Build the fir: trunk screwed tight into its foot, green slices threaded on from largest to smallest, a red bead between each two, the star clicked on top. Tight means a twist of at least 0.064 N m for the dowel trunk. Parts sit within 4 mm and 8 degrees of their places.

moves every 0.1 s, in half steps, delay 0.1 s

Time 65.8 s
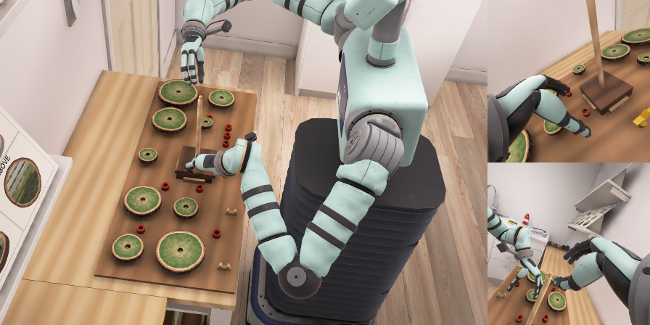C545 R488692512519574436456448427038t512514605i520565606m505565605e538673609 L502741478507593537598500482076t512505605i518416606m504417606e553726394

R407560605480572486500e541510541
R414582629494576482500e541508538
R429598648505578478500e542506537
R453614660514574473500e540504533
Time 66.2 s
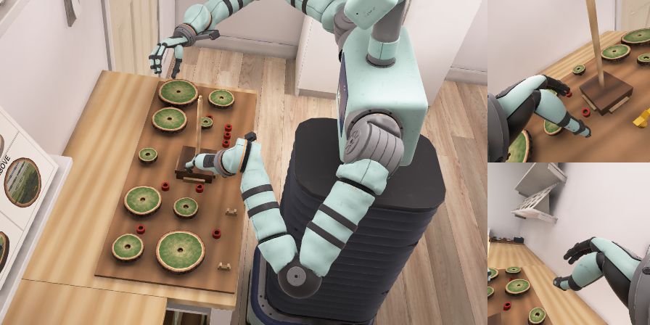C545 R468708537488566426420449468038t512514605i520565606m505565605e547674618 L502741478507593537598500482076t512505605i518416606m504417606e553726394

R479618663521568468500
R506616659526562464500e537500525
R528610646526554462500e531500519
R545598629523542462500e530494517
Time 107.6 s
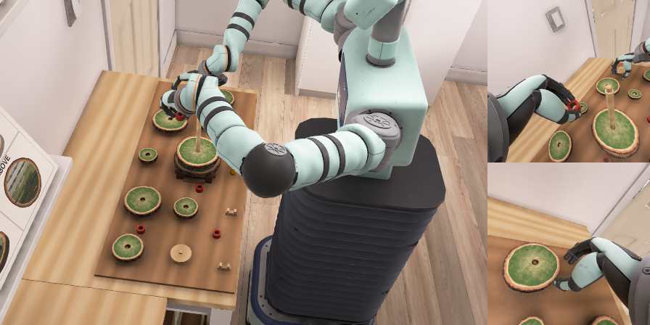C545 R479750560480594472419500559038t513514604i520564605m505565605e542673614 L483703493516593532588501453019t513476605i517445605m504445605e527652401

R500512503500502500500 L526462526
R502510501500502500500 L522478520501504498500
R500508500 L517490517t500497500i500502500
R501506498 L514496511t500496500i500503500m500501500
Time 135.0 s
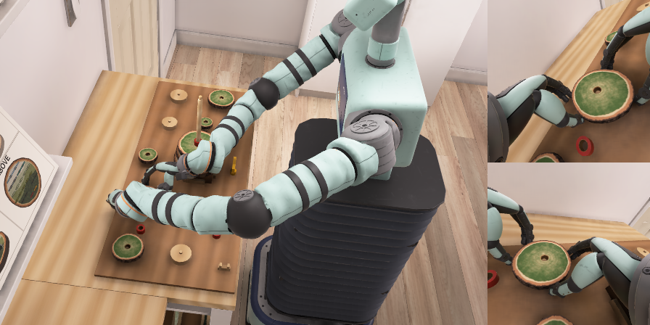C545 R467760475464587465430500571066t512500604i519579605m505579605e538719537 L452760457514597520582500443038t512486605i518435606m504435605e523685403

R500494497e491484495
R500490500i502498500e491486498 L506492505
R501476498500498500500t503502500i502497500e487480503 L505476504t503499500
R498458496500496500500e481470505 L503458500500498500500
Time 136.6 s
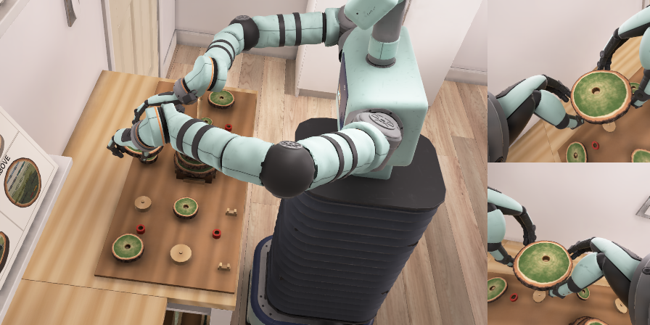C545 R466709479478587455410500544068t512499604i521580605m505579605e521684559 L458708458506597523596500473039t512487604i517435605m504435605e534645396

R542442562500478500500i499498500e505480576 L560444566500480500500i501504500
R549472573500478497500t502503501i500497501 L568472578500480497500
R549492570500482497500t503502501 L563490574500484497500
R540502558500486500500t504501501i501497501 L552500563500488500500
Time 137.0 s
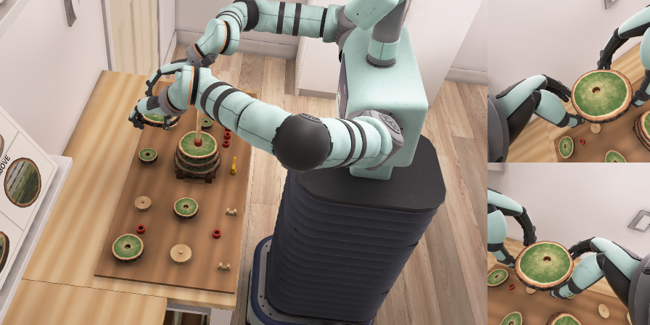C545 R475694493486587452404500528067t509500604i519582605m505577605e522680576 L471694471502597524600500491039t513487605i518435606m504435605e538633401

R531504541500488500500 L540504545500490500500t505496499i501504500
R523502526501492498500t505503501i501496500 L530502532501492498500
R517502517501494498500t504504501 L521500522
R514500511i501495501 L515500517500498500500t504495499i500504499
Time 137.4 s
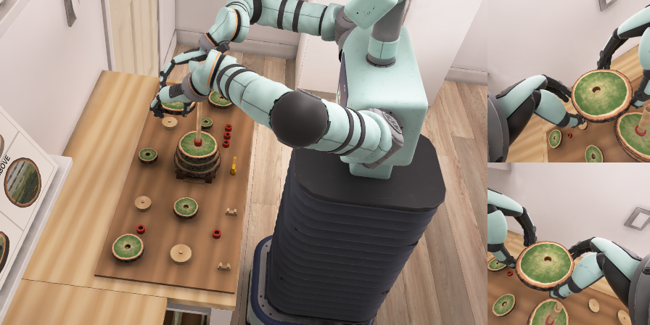C545 R481695503490587451402500520069t510498604i519583605m505577605e526682589 L479695482500597524600500499039t514487605i518435606m504435605e536629408

R509498508500496500500m500499500 L511498512500498500500
R506498505 L508498509t503495499
L505498507
hold
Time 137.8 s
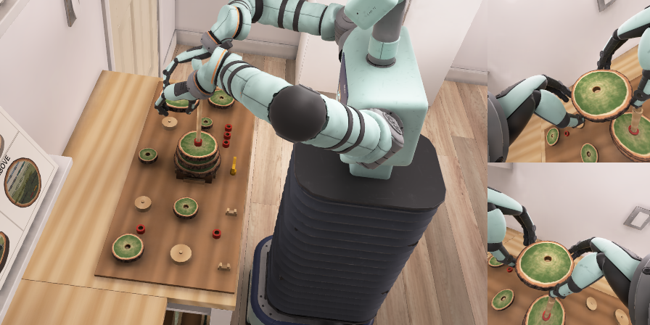C545 R483696506491587451402500518068t511498604i519583605m505576605e527683591 L481695484500597524600500500038t514486604i518435605m504435605e536628410

Lt502496500
hold
R508496499 L508496506
R528496510 L527498517t502495500
R548496523503500500500 L547498528503500500500
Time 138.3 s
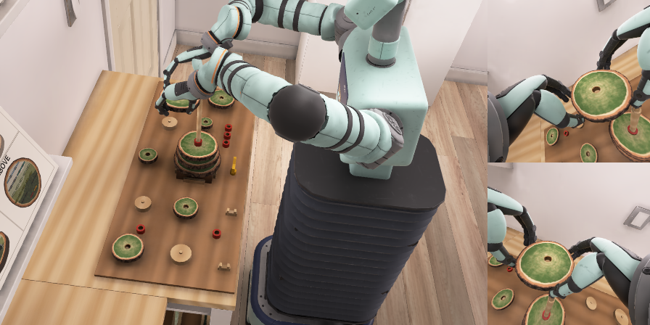C545 R483696506491587451402500518068t511498604i519583605m505576605e527683592 L482695484500597524600500500038t514486604i518435605m504435605e536628410

R550496525 L549496529
R541496520 L541498525503500500500t502496500i500505500
R530498514501498498500 L531500519t502496499
R522500508503498497500 L523500513501500498500
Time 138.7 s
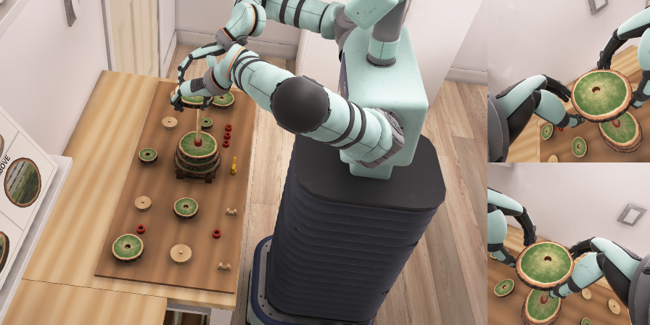C545 R492695511491587452402499518068t511498604i519583605m505576605e530681598 L491695489500597526600500501038t513486605i518435605m504435605e536625412

R515502504t502504500 L514502508t502496499
R510504500 L509506505i501504499
R506510499 L505510504i501504499
R504516498 L503514503
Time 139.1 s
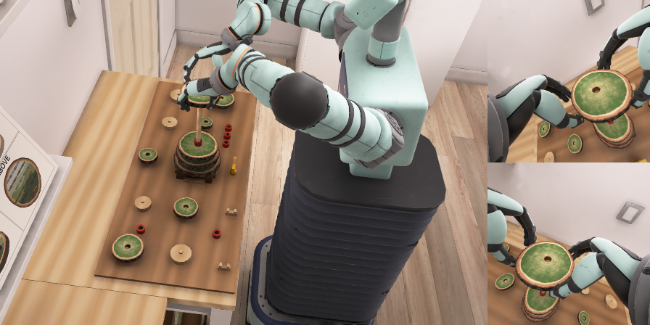C545 R495696513492588453402501518068t510498604i519583605m505576605e531680600 L493697491500596526600499501037t513485604i517436605m504435605e536625413

R503522497 L503520503
R503528497t502503501m500501500 L503528503t502497500
R504538498i502496501 L503538503
R504550498t502502501 L503550503i501503500e474524513
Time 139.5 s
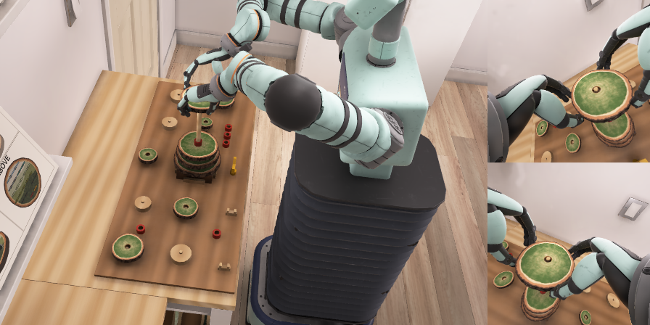C545 R495702513492588453402501518068t510498604i519583605m505576605e532684600 L494702491501597526600499501037t513485604i518436605m504435605e534627414

R503568497t503503501 L503568503e465536515
R503582497t503504501i501495501 L503582503t502498500e456550516
R504588498m500499500 L503588503e454560519
R505588497 L503586503e457564519
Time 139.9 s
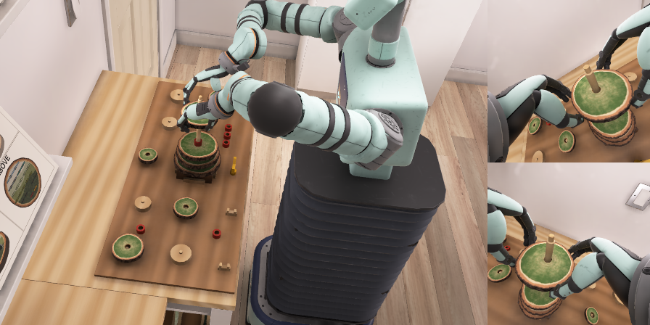C545 R495716513492588453402501517069t510498604i519583605m505577605e534696601 L494717491501597526600499501037t513485604i518436605m504435605e526634417

R505572497 L503572503e465560515
R505556497 L504556501i500502500e474548513
R505536497 L504536501
R503518497 L503518503
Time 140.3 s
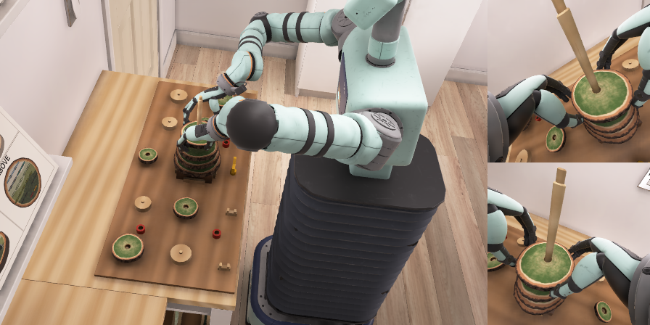C545 R495732513492588453402501517068t510498604i519583605m505576605e539707601 L493732491501597526600499501037t513485604i518436605m504435605e519646420

R503506497 L503506503
Lt501499501
hold
hold
R505498504t502502500i500497500 L503498497t502501500i501500500m500498500
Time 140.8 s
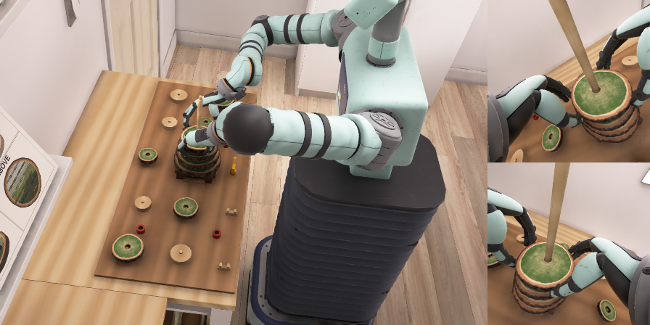C545 R495736513492588453402501517068t510499604i519583605m505576605e540708601 L494736491500596526600499501038t513485605i517436605m504435605e518648421

R507496511t500501500i499500500 L502496488
R508490522t499499500i500501500 L503490477t501502500m500499500
R506482533t499499500 L502478468i500499500
R504476549502492501500t501499500i501499500m500504500 L503454474502502501500t499501500i499498500
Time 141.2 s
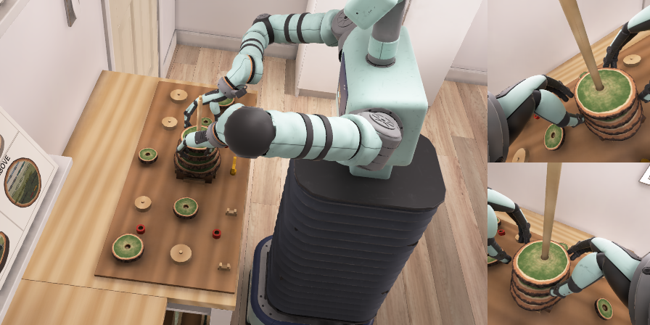C545 R496735516492588453401501517067t510499604i519583605m505576605e542708604 L494735488501596526600499501039t514486605i518436605m504433605e519648418

R499476561504480501500i500497500 L503432487502506501500t499501499e536452475
R492482561507472501500t502500500i500497500 L503416513501508498500
R487492554507468501500 L502406535501510498500
R484496549506466499500 L501404547501510498500
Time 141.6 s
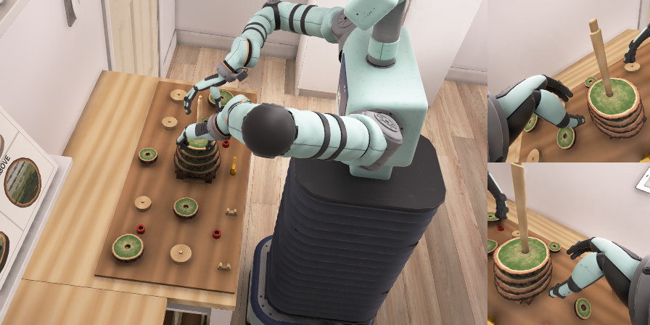C545 R496731527498589455400500504069t511498605i520581605m505580605e548700615 L494722486501596528600499497041t513487605i517434605m504434605e527638412

R485496544506468499500 L502404548501510498500
R489494532504476501500 L504404547503510500500
R494494521502484501500 L500410538503512500500e526458519
R498496512502492501500 L485448509503516500500
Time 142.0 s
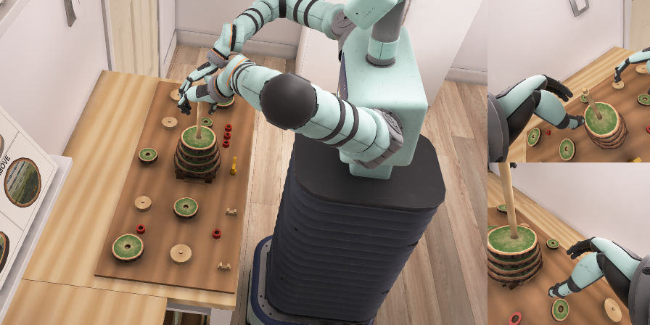C545 R493731537508591459402500481069t512499605i520580605m505580605e553694621 L494701497504596529599499489041t513488604i517434605m504434605e533626416

L468492476503518500500
R501498496 L461534450503514500500
L462560436504512501500
L464572430503510500500
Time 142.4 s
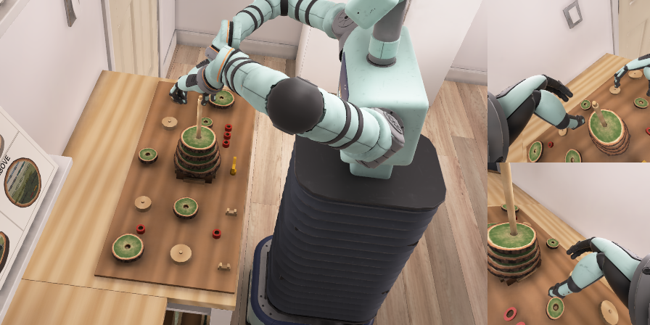C545 R492731539509591460402500478069t512499605i520580605m505580605e554693622 L488698494508595530597499477041t513488604i517434605m504434605e534629411

L466572431503510500500
L467570435502510501500
L466572437502510501500
L465572436503510500500e493538484
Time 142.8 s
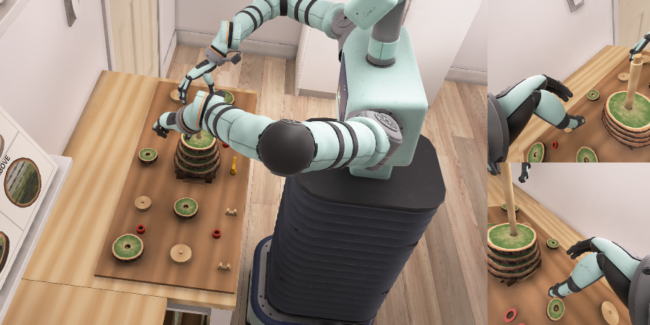C545 R492731538509591460402500478069t512499605i520580605m505580605e554693622 L480714479511595531595499469041t513488604i517434605m504434605e533641401

L464572433503510500500
L465572436502510501500
L465570436502510501500
L464570433500510500500
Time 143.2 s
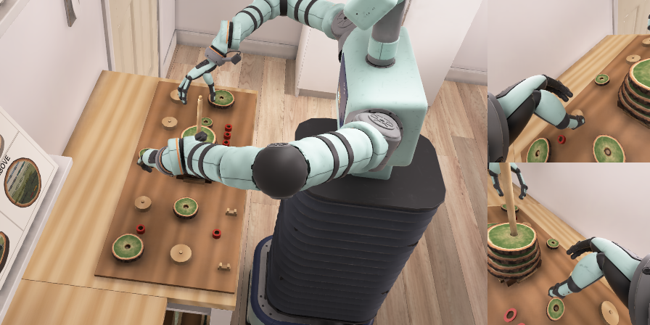C545 R492731539509591460402500478069t512499605i520580605m505580605e554693622 L472731465514594532592499462041t513488604i517434605m504434605e531651397

L466570434502510501500
L469570439502510501500
L473568450502508501500
L485556470
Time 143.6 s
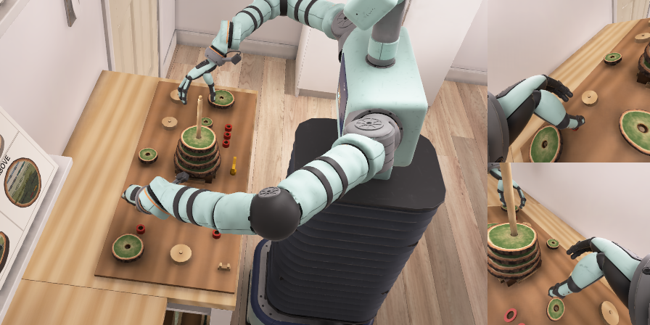C545 R492731538509591460402500478069t512499605i520580605m505580605e554693622 L464747450517593532589499455041t513488604i517434605m504434605e532673391

L496540489500502503500
L501520498
hold
hold
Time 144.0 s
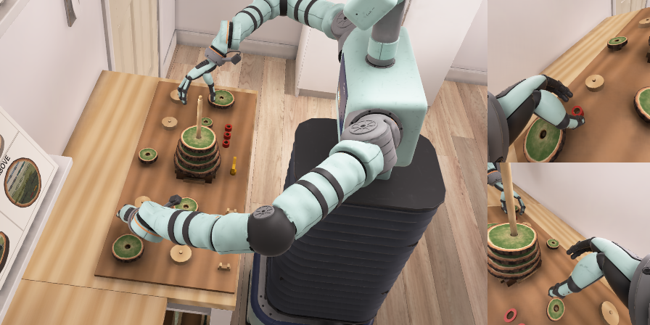C545 R492731538509591460402500478069t512499605i520580605m505580605e554693622 L461757446517593532588500453041t513488604i517434605m504434605e532683391

hold
R504500508t501503500i500496500m500497500 L502514501t500497500i500503500m500503500
R507502516500502500500t501508500i500491500m500491500 L502528501t500491500i500508500m500509500
R509504518500504500500t501512500i500487500m500488500 L502522501t500498500i500501500m500501500
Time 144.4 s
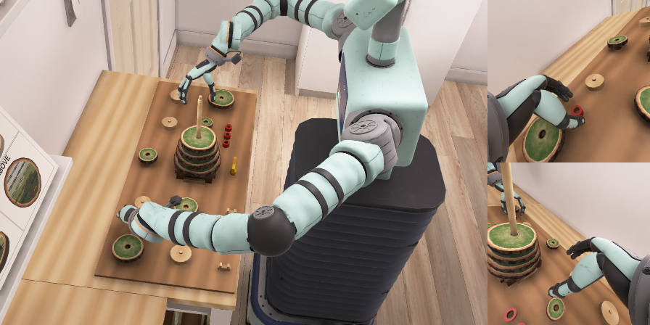C545 R492731539509591460402500478068t512499605i520580605m505580605e555693623 L461759446517593532588500453041t513488604i517434605m504434605e531684391

R509504520t500511500i500488500m500488500 L502510501t500496500i500502500m500501500
R511506527503504500500t500505500i500495500m500495500 Lt499498500i500504500m500504500
R514510537503506500500t500504500i500496500m500496500 Lt500497500m500505500
R514512540502506501500t500503500 Lt500496500i500506500m500505500
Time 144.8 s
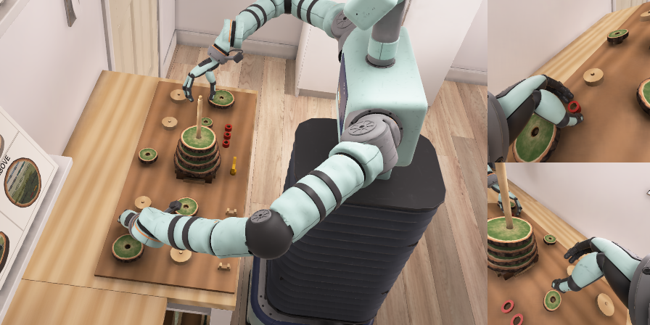C545 R494733544508592461402500481043t513510605i520566605m505567605e559692625 L461762446517593532588500453032t513483604i517438606m504438605e531687392

R516512541502506501500 Lt500496500m500504500
R516512541501506498500t500501500 Lt500496500
R516514544501506498500t500502500i500499500m500499500 Lt500498500i500503500m500501500
R516514547503506500500t500504500i500498500m500498500 Lt500497499i500503499m500502499
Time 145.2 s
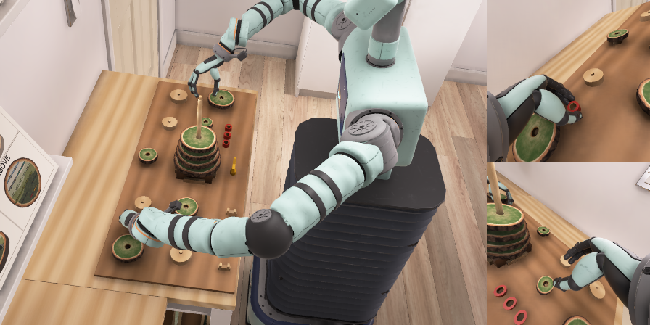C545 R497736553506592461401500486039t513513605i520565605m505565605e566690630 L461762446517593532588500453022t513478604i517444606m504444605e531687392

R516514547503508500500t500502500i500499500m500499500
R518514545502508501500t499500500i500501500 Lt500497499i500503499
R518512545502506501500t500499500m500501500 Lt500498500m500501500
R518512545503506500500
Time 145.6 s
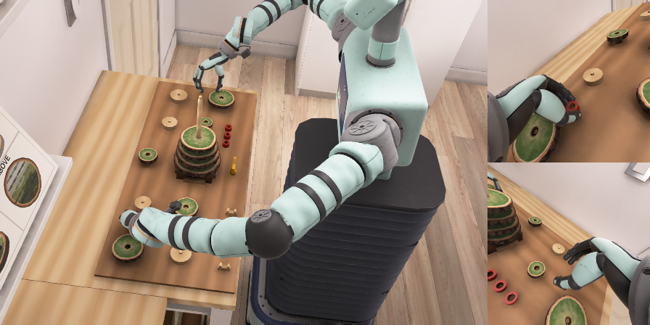C545 R500740563503593462400500491036t513515605i520564605m505564605e575687633 L461763446517593532588500453019t513477604i517446605m504445604e531687392

R516514547503508500500 L503494500
R516514547503508500500 L501480498m500501500
R518514545503506500500 L498460496t500497499
R518514545503506500500 L494436485i500502500e503460493
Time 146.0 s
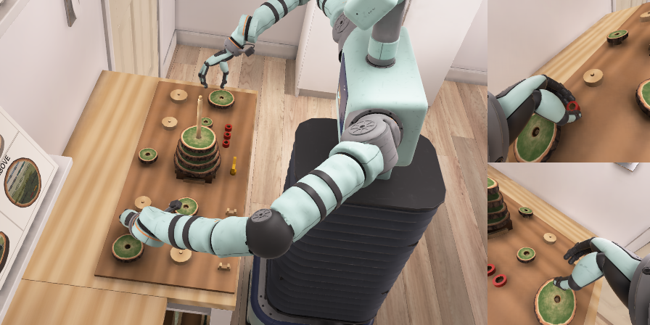C545 R503743574501593464400500497037t513514605i520565605m505565605e582683636 L461761446517593532588500453018t513477604i517447605m504446605e531686392

R516514544502508501500 L489418473
R516514541502506501500 L487406472500502500500t500498500
R515516538501506498500 L491402480
R514518537501506498500 L508408512t500499500
